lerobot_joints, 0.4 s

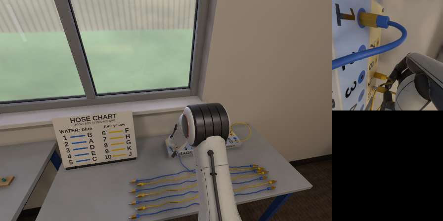R joints 2 36 110 -145 49 70, 749 -187 80, 23 -85 -48, 97 25 3, 0, tips 22 52 155, 26 78 159, 9 64 88, -15 61 79, -32 60 71. Torso joints 469. Base. Camera 29 140 775, 82 -15 -56, -18 -98 0
{"j1.pos": 1.6, "j2.pos": 36.2, "j3.pos": 110.0, "j4.pos": -144.7, "j5.pos": 49.5, "j6.pos": 70.5, "grip.pos": 0, "thumb_x.pos": 22.1, "thumb_y.pos": 52.3, "thumb_z.pos": 155.3, "index_x.pos": 26.4, "index_y.pos": 77.9, "index_z.pos": 159.2, "middle_x.pos": 9.0, "middle_y.pos": 64.4, "middle_z.pos": 88.4, "ring_x.pos": -14.8, "ring_y.pos": 61.3, "ring_z.pos": 78.9, "little_x.pos": -31.5, "little_y.pos": 59.7, "little_z.pos": 71.5, "t1.pos": 468.6, "forward.pos": 0.0, "left.pos": 0.0, "turn_left.pos": 0.0}

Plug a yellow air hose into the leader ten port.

{"j1.pos": 1.6, "j2.pos": 35.1, "j3.pos": 110.2, "j4.pos": -143.7, "j5.pos": 48.6, "j6.pos": 69.5, "grip.pos": 0, "thumb_x.pos": 27.1, "thumb_y.pos": 75.2, "thumb_z.pos": 143.4, "index_x.pos": 30.6, "index_y.pos": 54.3, "index_z.pos": 143.2, "middle_x.pos": 9.0, "middle_y.pos": 64.4, "middle_z.pos": 88.5, "ring_x.pos": -15.2, "ring_y.pos": 61.4, "ring_z.pos": 78.9, "little_x.pos": -31.5, "little_y.pos": 60.4, "little_z.pos": 70.7, "t1.pos": 468.4, "forward.pos": 0.0, "left.pos": 0.0, "turn_left.pos": 0.0}
